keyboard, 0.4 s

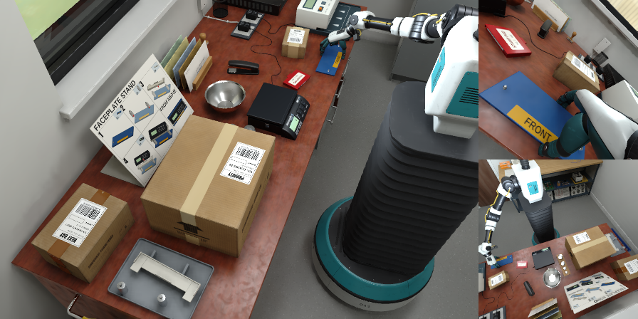R 438 1270 1629, -2 100 -1, -96 -2 29, 84, tips 22 -3 124, 25 97 125, 7 96 125, -10 43 56, -22 42 51. Base. Camera 1284, -1 79 62, 100 1 0

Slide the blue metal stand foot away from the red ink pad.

> z6 thumb 11 -34 0 index 1 18 -1 middle 0 16 0
